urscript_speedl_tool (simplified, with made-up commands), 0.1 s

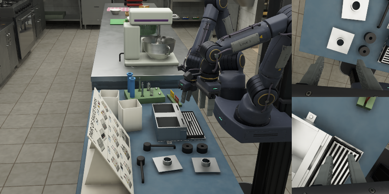R 217 712 1591, -12 98 15, 77 0 64, 26. L 235 549 1143, 0 100 0, -26 0 97, 58. Base. Camera 820, 1 40 92, 100 -1 0

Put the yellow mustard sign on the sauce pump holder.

right: speedl(in_tool([0.221, 0.101, 0.044, -0.07, -0.12, 0.36]), a=5)
right: rq_move(194)
left: speedl(in_tool([0.000, 0.000, 0.000, 0.00, 0.00, 0.00]), a=5)
left: rq_move(120)
set_base([0.000, 0.000, 0.00])
